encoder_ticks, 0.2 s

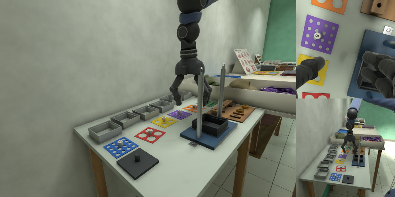R joints 114 41 -128 112 -68 10 -7, 701 -288 85, -4 -5 -100, -95 30 3, 68, tips 0 -50 177, 15 40 178, -15 41 178. Torso joints 658. Camera 657 305 286, 34 -90 -29, -94 -33 -6
3348,2518,594,3319,1279,2162,1972,68,0,-50,177,15,40,178,-15,41,178,658

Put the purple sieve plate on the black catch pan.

3336,2554,592,3272,1288,2163,1826,46,0,-38,177,15,28,178,-15,29,178,659
